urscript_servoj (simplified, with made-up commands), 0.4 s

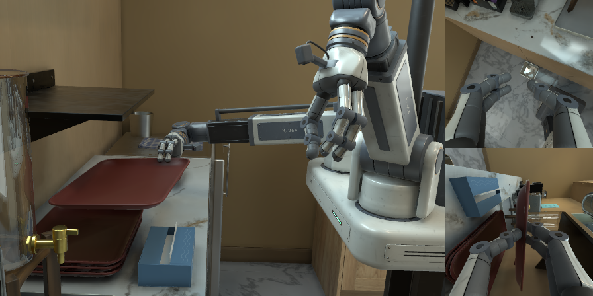R joints 18 82 117 80 -99 -99, 589 -96 201, 14 98 -15, 3 15 99, 0, tips 0 -4 141, 12 11 146, -12 9 146. L joints 51 135 7 -4 -108 58, 301 498 396, 24 39 -89, 39 -88 -28, 26, tips 0 23 146, 12 -21 146, -12 -20 147. Torso joints 663. Camera 463 1112 537, -3 -97 -23, -100 2 4
right: servoj([0.3171, 1.4322, 0.117, 1.3954, -1.7251, -1.7309])
right: rq_move(255)
right: set_thumb([0.000, -0.004, 0.141])
right: set_index([0.012, 0.011, 0.146])
right: set_middle([-0.012, 0.009, 0.146])
left: servoj([0.8830, 2.3540, 0.007, -0.0651, -1.8877, 1.0122])
left: rq_move(202)
left: set_thumb([0.000, 0.023, 0.146])
left: set_index([0.012, -0.021, 0.146])
left: set_middle([-0.012, -0.020, 0.147])
set_torso([0.663])

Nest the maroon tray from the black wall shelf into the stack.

right: servoj([0.3185, 1.4400, 0.116, 1.4122, -1.7296, -1.7257])
right: set_thumb([0.000, 0.004, 0.139])
right: set_index([0.012, -0.016, 0.129])
right: set_middle([-0.012, -0.015, 0.130])
left: servoj([0.8831, 2.3670, 0.012, -0.0651, -1.9002, 1.0111])
left: set_thumb([0.000, 0.023, 0.145])
set_torso([0.626])
